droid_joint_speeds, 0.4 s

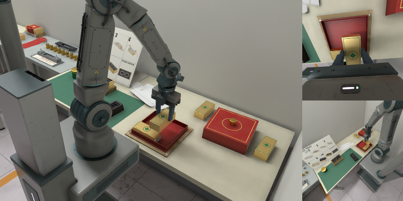R joints 9 6 -16 140 4 34 -29, 335 -121 117, 0 1 -100, 2 -100 -1, 51. Torso joints 484. Base. Camera -400 -596 777, 67 49 -56, 61 -79 3

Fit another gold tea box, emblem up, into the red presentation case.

[0.16, 0.16, -0.05, -0.03, 0.11, -0.12, -0.31, 0.58, 0.000, 0.000, 0.000, 0.000]
